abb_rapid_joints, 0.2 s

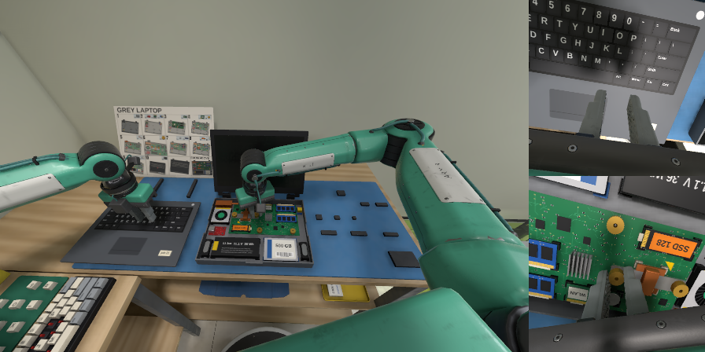R joints 93 30 -101 112 -92 80 73, 503 -74 838, 1 0 -100, -16 99 0, 17. L joints 99 55 -100 115 94 -85 45, 521 255 896, 0 -1 -100, -26 -97 1, 26. Torso joints 539. Base. Camera 137 -18 1337, 73 -17 -66, -23 -97 0
T_ROB_R: MoveAbsJ [92.7,30.0,-100.9,112.0,-92.1,80.1,72.8], vmax, fine, tool0;
T_ROB_R: g_MoveTo 16.5;
T_ROB_L: MoveAbsJ [98.8,54.8,-99.6,115.2,93.7,-85.1,45.0], vmax, fine, tool0;
T_ROB_L: g_MoveTo 25.7;
Set_torso [538.9];
Set_base [0.0,0.0,0.0];

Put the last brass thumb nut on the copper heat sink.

T_ROB_R: MoveAbsJ [91.5,30.1,-100.4,111.9,-92.9,80.7,102.4], vmax, fine, tool0;
T_ROB_R: g_MoveTo 0.0;
T_ROB_L: MoveAbsJ [98.5,54.7,-100.1,115.2,93.3,-84.5,45.1], vmax, fine, tool0;
Set_torso [544.3];
